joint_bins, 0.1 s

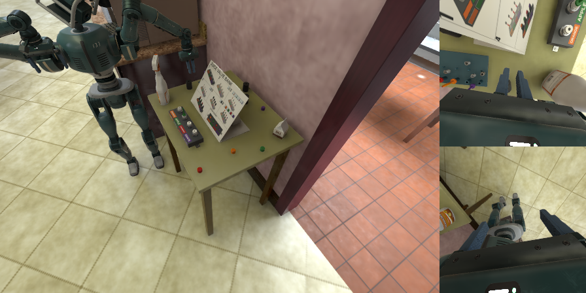R joints 133 43 -85 118 -45 103 -98, 279 -139 360, -1 0 -100, 0 -100 0, 110. L joints 142 10 103 119 64 56 70, 236 548 185, 26 4 -96, 13 -99 0, 16. Torso joints 493. Base. Camera 1412 316 907, -59 21 -78, 33 94 1

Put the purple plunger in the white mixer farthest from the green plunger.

128 128 128 128 128 128 128 255 131 142 120 121 125 129 119 37 128 128 128 128
